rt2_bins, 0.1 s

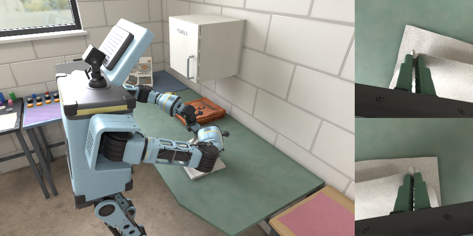R 572 -129 72, 34 0 -94, 0 -100 0, 4. L 572 90 73, 33 0 -94, -1 -100 0, 7. Base. Camera -110 -910 950, 40 75 -52, 88 -48 -1

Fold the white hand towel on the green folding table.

0 128 128 128 128 128 128 255 128 128 128 128 128 128 238 128 128 128
